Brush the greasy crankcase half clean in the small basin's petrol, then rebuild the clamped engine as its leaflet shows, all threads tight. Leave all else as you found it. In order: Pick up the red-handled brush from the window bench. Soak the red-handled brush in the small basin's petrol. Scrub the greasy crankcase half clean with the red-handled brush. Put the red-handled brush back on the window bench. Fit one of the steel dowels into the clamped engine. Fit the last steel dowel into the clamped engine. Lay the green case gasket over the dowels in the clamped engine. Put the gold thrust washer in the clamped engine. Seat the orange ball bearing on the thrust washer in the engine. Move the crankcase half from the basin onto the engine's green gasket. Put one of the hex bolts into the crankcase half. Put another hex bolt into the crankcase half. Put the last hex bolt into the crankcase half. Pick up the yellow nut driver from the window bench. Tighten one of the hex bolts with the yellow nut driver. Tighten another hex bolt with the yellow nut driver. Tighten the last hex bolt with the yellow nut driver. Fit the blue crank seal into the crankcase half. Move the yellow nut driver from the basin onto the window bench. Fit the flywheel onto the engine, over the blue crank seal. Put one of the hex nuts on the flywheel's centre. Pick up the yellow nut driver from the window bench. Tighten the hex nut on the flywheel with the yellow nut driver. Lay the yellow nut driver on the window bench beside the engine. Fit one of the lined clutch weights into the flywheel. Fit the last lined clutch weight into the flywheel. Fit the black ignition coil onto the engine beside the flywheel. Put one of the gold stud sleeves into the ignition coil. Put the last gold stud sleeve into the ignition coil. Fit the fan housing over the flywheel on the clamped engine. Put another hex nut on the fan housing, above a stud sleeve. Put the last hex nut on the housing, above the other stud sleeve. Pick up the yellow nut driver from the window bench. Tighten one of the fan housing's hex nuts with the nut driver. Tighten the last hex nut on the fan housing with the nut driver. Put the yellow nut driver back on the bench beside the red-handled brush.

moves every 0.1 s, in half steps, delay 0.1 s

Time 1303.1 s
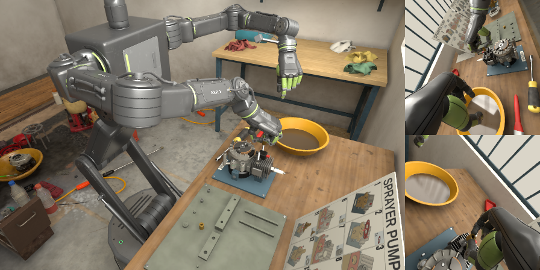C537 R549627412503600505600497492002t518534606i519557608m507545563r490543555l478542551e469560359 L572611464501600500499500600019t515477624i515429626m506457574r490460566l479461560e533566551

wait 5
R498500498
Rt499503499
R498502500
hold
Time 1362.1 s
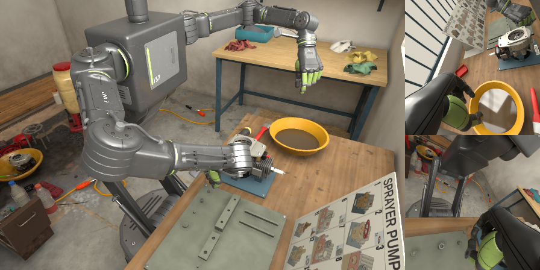C537 R507648393499600506467494594000t517535606i519555608m506545563r490543556l478542551e459572338 L588606463501600500498500600019t515477624i515429626m506457574r490460566l479461560e549561550

R550424525500564500500e484458494
R563436533500564500500
R575450538500562500500
R580466542500564500500
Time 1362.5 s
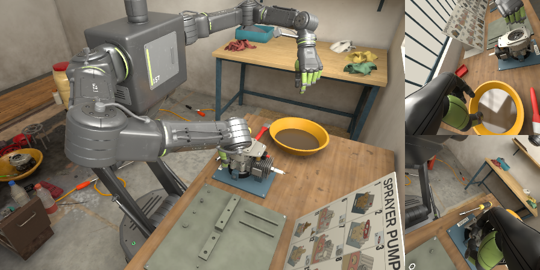C537 R519632399501600506514494599000t517535606i519555608m506545563r490543556l478542551e456562337 L588606464501600501498500600019t515477624i515429626m506457574r490460566l479461560e549562550

R584474543498564498500e549450527
R584478543498564498500e562428543
R586484543498564498500e576408566
R582492543498562498500e587394597
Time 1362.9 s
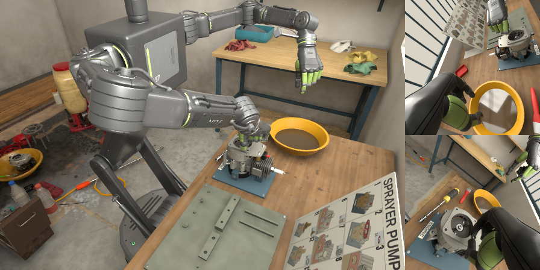C537 R538626409503600506558494581000t517535606i519555608m506545563r490543556l478542551e466551343 L588606463501600501498499600019t515477624i515429626m506457574r490460566l479461560e549561550

R559508530498548498500e579404609
R535524516498532498500
R514520501498518498500
hold
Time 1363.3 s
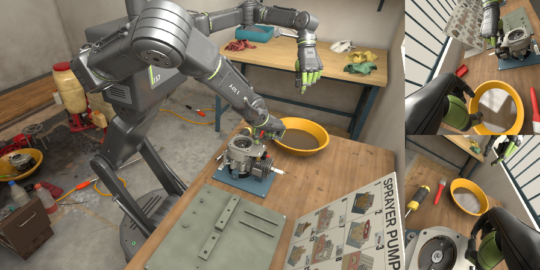C537 R550629415504600504580494559000t517535606i519555608m506545563r490543556l478542551e483531364 L588606464501600500498500600019t515477624i515429626m506457574r490460566l479461560e549561550

hold
R496498498500500498500
hold
hold
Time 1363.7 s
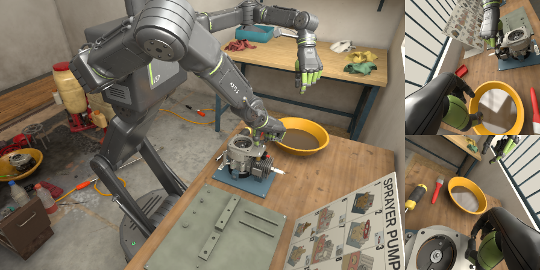C537 R550630414505600505581493558000t517535606i519555608m506545563r490543556l478542551e484529368 L588606463501600501498499600019t515477624i515429626m506457574r490460566l479461560e549561550

R498500502
hold
R496500496
R495504489
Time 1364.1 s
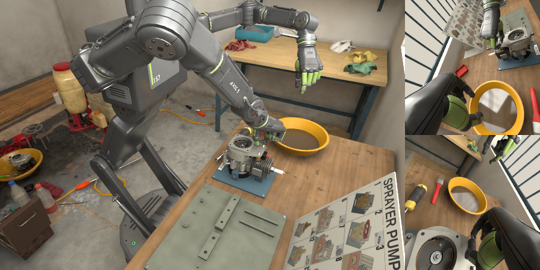C537 R550630415505600504581493558000t517535606i519555608m506545563r490543556l478542551e484529369 L588606464501600500498500600019t515477624i515429626m506457574r490460566l479461560e549561550

R495506489
hold
hold
hold
